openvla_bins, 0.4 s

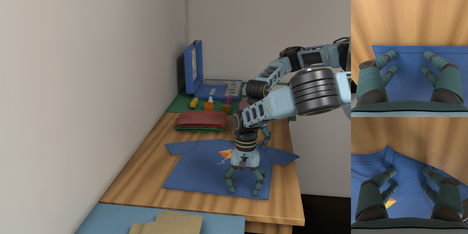R 306 105 1540, 2 95 32, 96 7 -26, 51, tips 19 -34 131, 19 34 131, -19 34 131, -19 -34 131. L 212 218 1221, 3 94 33, -96 -6 27, 52, tips 19 35 131, 19 -34 131, -19 -34 131, -19 34 131. Base. Camera 624, -3 -95 -33

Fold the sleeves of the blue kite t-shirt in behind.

128 128 128 128 128 128 49 128 140 126 128 109 124 128 109 124 128 147 124 128 128 128 128 128 128 38 128 114 125 128 150 122 128 150 122 128 106 122 128 128 128
